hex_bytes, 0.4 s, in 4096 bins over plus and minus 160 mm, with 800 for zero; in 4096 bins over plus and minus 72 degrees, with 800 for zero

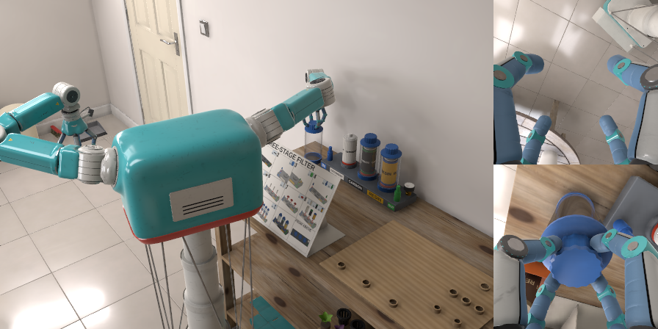R 242 1074 2094, 0 100 0, 27 0 -96, 42, tips 0 -26 122, 27 0 122, 0 29 122, -28 0 122. L -626 913 1649, 0 100 0, 96 0 29, 80, tips 0 46 123, 47 0 123, 0 -47 123, -46 0 123. Base. Camera 1259, -2 52 86, 100 5 0

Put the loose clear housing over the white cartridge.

8218395B08067F9952C968008107FD7F18007F38007F17F280E8007F18008008008008008005E3800800800800800800800800800800800800800800800
